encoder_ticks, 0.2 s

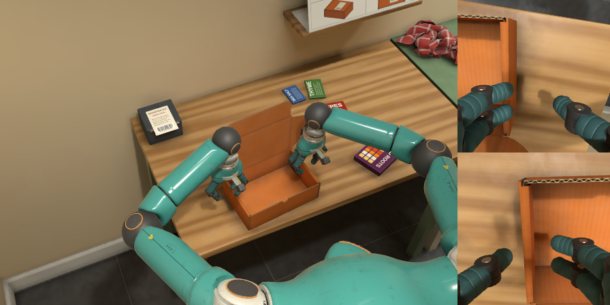R joints 90 31 -70 68 79 -84 -56, 577 -49 102, 11 2 -99, -37 93 -2, 35, tips 0 -29 146, 12 24 146, -12 24 146. L joints 69 52 -46 98 74 -102 -15, 495 201 125, 5 2 -100, -35 94 0, 37, tips 0 27 146, 12 -27 147, -12 -27 147. Torso joints 473. Base. Camera -388 298 1364, 64 -8 -77, -14 -99 -2
3074,2400,1248,2823,2952,1097,1407,35,0,-29,146,12,24,146,-12,24,146,2837,2637,1522,3168,2888,892,1876,37,0,27,146,12,-27,147,-12,-27,147,473,0,0,2048

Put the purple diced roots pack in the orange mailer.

3091,2409,1238,2828,2974,1094,1409,36,0,-28,146,12,25,147,-12,25,146,2839,2639,1517,3167,2891,895,1876,36,0,27,146,12,-26,147,-12,-27,147,472,0,0,2048
